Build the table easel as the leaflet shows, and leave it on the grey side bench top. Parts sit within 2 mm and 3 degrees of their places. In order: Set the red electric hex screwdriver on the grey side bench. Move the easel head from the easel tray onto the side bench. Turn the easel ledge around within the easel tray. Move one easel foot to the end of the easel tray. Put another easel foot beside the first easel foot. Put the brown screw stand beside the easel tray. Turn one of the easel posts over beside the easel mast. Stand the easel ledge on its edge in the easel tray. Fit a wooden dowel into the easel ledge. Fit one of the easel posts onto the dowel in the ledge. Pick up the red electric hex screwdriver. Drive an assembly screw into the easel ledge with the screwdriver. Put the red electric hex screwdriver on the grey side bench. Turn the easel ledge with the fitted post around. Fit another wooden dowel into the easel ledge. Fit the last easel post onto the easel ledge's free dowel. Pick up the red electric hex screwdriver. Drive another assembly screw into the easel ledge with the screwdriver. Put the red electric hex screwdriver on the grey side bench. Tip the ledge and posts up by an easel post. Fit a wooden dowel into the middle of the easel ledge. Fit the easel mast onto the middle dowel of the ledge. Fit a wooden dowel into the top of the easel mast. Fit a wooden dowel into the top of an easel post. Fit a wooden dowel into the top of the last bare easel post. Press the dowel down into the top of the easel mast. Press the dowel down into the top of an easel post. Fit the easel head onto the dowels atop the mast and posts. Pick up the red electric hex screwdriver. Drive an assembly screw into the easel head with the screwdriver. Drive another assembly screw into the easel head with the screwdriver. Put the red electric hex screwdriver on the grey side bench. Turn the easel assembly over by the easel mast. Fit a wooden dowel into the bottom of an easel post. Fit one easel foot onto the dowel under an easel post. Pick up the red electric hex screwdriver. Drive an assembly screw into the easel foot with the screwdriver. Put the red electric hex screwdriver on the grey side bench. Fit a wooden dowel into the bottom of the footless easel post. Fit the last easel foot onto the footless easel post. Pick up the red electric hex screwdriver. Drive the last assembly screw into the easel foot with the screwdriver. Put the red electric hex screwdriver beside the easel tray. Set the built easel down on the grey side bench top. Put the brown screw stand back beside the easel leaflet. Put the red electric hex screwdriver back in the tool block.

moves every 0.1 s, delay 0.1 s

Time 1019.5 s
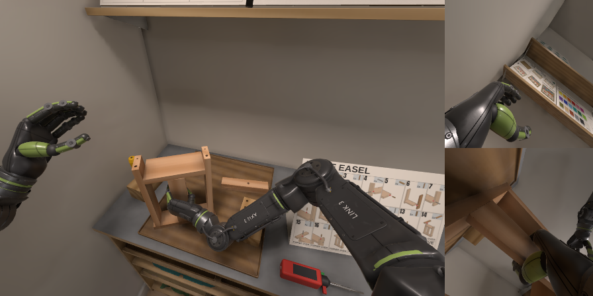C538 R461622351478486597402501478000t517538619i520553622m505542618r487553622l472565609e556581318 L426545329591481537541555427060t515491625i521416625m504415625r488415622l473413609e387611231 E487538

R501497499i500488496r500498499
hold
hold
hold
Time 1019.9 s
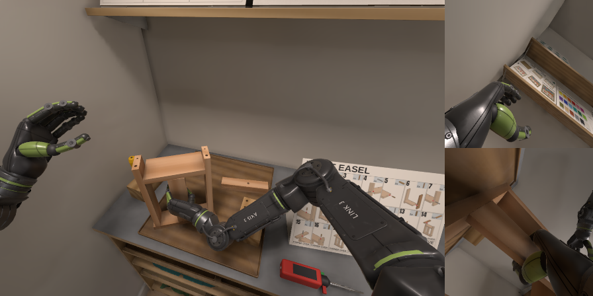C538 R461622351478487597402501478000t517538619i521554623m505542618r487552621l472565608e556581318 L426546329591481537541555427060t515491625i521416625m504415625r488415622l473413609e388611231 E487538

hold
hold
Rt498522491i500490496 L502508500496501500500t500504500i500496500m500496500r500496500l500497500
R501499499500500500500t499509497i500496498m500499499l501499500 L503519502492503500500t500513500i500488500m500488500r500487500l500492498
Rt500499500i500501500m500501500r500501500l500501500 L504529505489504500500l500492497
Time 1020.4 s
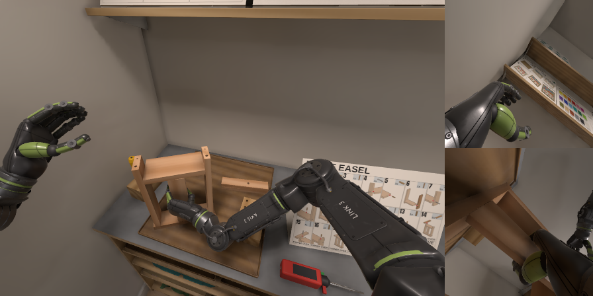C538 R461622351478486597402501478000t517538619i521554622m505542618r487552621l472565608e556581318 L426548329591482537540552424065t515493625i521413625m504413626r488412622l473411609e387611229 E487538

Rt500498500i499503500m500503500r500503500l500503500 L504536506486505500500r500493500l500493497
Rt499497500i500504501m500505501r500505500l500505500 L504542507484506500500
Rt498486503i500517502m500521505r499523500l500511500 L505543508483506500500
Rt498468504i500534502m499534507r499529500l498523500 L505544508482506501500e489487496
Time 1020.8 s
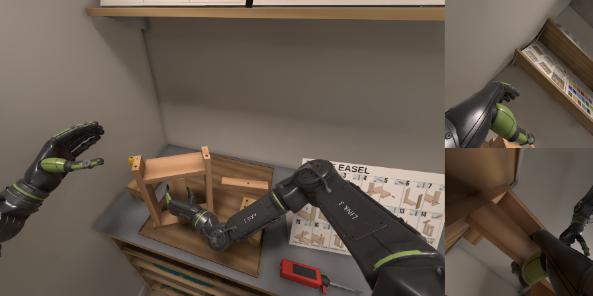C538 R461622351478486597402501478006t517532620i521559623m505546618r487557621l472570609e556581318 L427566333594489532534533412085t515504625i521404625m504403625r488402622l473402606e384608226 E487538

Rt498460501i499542499m499536506r501530500l500522499 L504543507483506501500e489487500
Rt499467498i500521500m500525503r502519500l502511498 L504539506485505500500e492490503
Rt500491499i500503500m500516500r501510500l502504498 L504533506487505500500e495493505
Rt501504501i500494501 L504525504489504501500e497495506
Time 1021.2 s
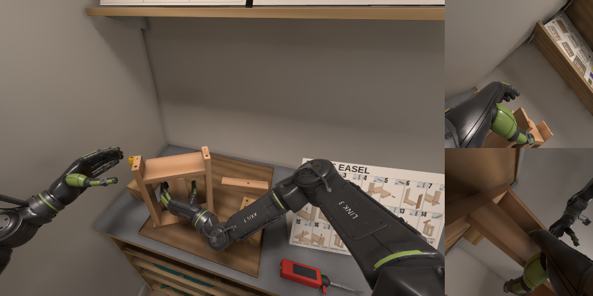C538 R461622351478486597402501478088t515489623i521598625m504587626r487592622l472591608e556581318 L429584336597497526526511404085t515504625i521404625m504403625r488402622l473402606e381604226 E487538

Rt500510502m500505500l499500500 L503518503492502501500e498497505
Rt500514502i500494501m500499500l499503499 L502511501495501501500e499498503
Rt500526502i500488501m500494500 L502505500497501500500e499498503
Rt501531499i500484500m500487499r500492500l500499500 L502502500
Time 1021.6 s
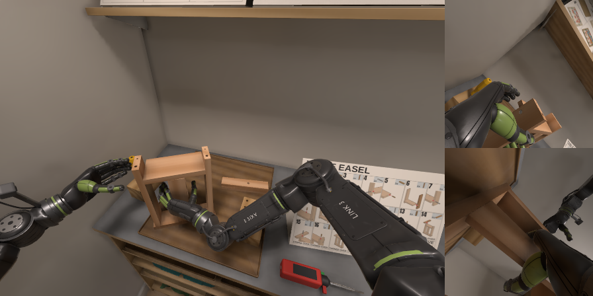C538 R461622351478486597402501478073t515503625i521590626m504591625r487593622l472591608e556581318 L429592337597500523523501403085t515504625i521404625m504403625r488402622l473402606e380603228 E487538

Rt501516499i500492500m500491499l500498501
R500498500t501510497i500489498m500486499r500486500
Ri500490498m500485499r500481500
Rt499499499i500495499m500490500
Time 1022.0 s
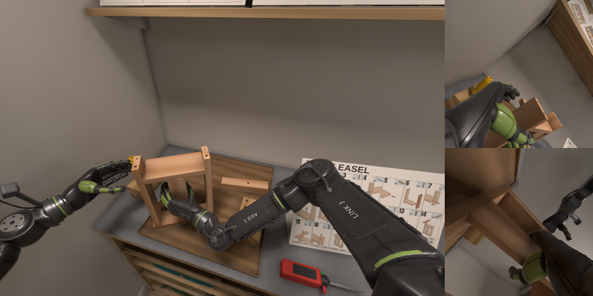C538 R461622351478487597402501478034t516526624i521574625m504575624r487581622l472590609e556581318 L429592337597500522522500403085t515504625i521404625m504403625r488402622l473402606e380603228 E487538

Rt499495500
Rt499498501i500499501m500497501r500494499 L501498499
Rt500499501i500499501
Rt500499500r500497500
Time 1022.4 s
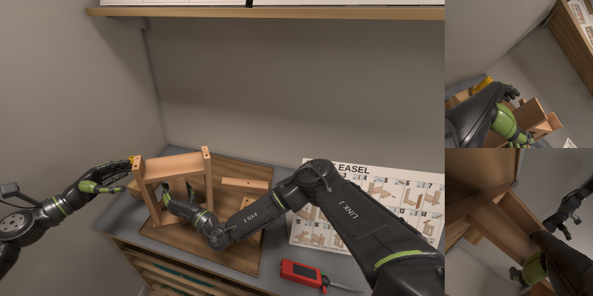C538 R461622351478486597402501478031t515523624i521571625m504567625r487566621l472590609e556581318 L429592337597500522522500403085t515504625i521404625m504403625r488402622l473402606e380603228 E487538

Rt500498500i500501500 L503501500t500497501i500502501m500501500r500503500l500502501
L507506502500501501500t501480501i500511501m500505500
Rt500498500m500501500 L512508503t500495501i500503501m500501500
L516506504501501500500t501478499i500511500m500506499
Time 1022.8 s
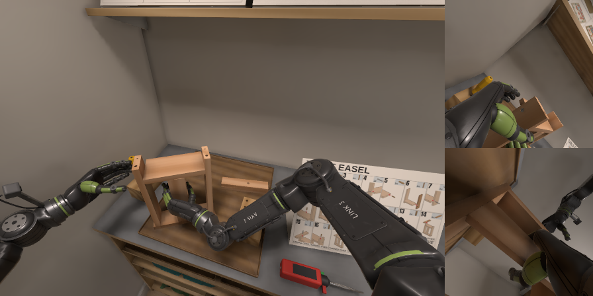C538 R461622351478486597402501478033t515521624i521571625m504566625r487565622l472590609e556581318 L431594338598500522522500402069t515493626i521410626m504406625r488405622l473404606e381605229 E487538

L517503503t499509498i500495499m500499500
L515500502
L512499501t499515498
L508499501
